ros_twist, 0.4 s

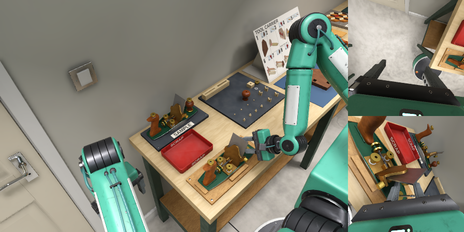R 424 19 83, 82 16 -54, 56 -33 76, 35. L 463 528 260, 0 0 -100, 0 -100 0, 110. Base. Camera 90 627 894, 56 -46 -69, -69 -72 -9

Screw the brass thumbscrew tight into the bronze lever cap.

right_twist: {linear: {x: 0.000, y: 0.000, z: 0.000}, angular: {x: 0.00, y: 0.00, z: 0.00}}
right_gripper: {position: 0.000}
left_twist: {linear: {x: 0.000, y: 0.000, z: 0.000}, angular: {x: 0.00, y: 0.00, z: 0.00}}
left_gripper: {position: 0.110}
cmd_vel: {linear: {x: 0.000, y: 0.000}, angular: {z: 0.000}}
